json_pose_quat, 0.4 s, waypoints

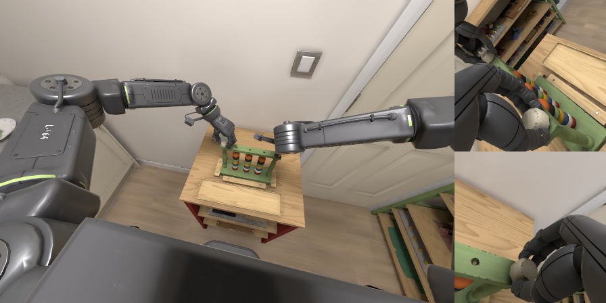R 487 -103 1008, 0 1 -100, 93 -37 -1, 21, tips 12 22 104, 20 56 106, 5 56 105, -8 36 47, -19 35 43. L 488 105 1007, 1 1 -100, 23 97 1, 21, tips 14 -22 104, 20 -55 105, 6 -57 105, -8 -36 47, -18 -35 42. Base. Head 12 54. Camera 125 16 1468, 57 12 -81, 21 -98 0
{"right": {"position": [0.487, -0.103, 1.008], "rotation": [0.005, -0.826, -0.563, -0.002], "gripper": 0.021, "thumb": [0.012, 0.022, 0.104], "index": [0.020, 0.056, 0.106], "middle": [0.005, 0.056, 0.105], "ring": [-0.008, 0.036, 0.047], "little": [-0.019, 0.035, 0.043]}, "left": {"position": [0.488, 0.105, 1.007], "rotation": [0.002, 0.115, 0.993, 0.007], "gripper": 0.021, "thumb": [0.014, -0.022, 0.104], "index": [0.020, -0.055, 0.105], "middle": [0.006, -0.057, 0.105], "ring": [-0.008, -0.036, 0.047], "little": [-0.018, -0.035, 0.042]}, "base": [0.000, 0.000, 0.000], "head": [0.210, 0.944]}

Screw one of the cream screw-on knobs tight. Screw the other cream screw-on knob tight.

{"right": {"position": [0.486, -0.103, 1.008], "rotation": [-0.002, -0.985, -0.173, 0.003], "gripper": 0.007, "thumb": [0.015, 0.037, 0.100], "index": [0.018, 0.044, 0.103], "middle": [0.005, 0.048, 0.102], "ring": [-0.009, 0.034, 0.049], "little": [-0.018, 0.035, 0.042]}, "left": {"position": [0.486, 0.104, 1.006], "rotation": [-0.002, 0.519, 0.855, 0.000], "gripper": 0.006, "thumb": [0.012, -0.035, 0.101], "index": [0.019, -0.050, 0.104], "middle": [0.005, -0.051, 0.103], "ring": [-0.008, -0.036, 0.046], "little": [-0.018, -0.034, 0.043]}}
